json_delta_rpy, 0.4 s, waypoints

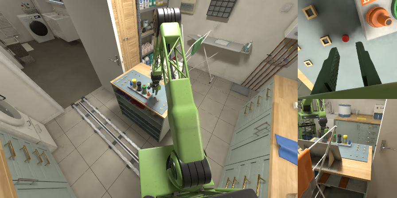R 779 11 921, 0 0 -100, 80 61 0, 32. Base. Head -8 50. Camera 16 184 1759, 64 -9 -77, -14 -99 0

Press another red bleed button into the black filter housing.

{"arm": {"position": {"x": -0.7, "y": -5.0, "z": -30.0}, "rotation": {"roll": -0.2, "pitch": -0.1, "yaw": -0.6}}, "base": {"forward": -0.4, "left": -0.4, "turn_left": 0.0}, "head": {"pan": 0.1, "tilt": 0.0}}
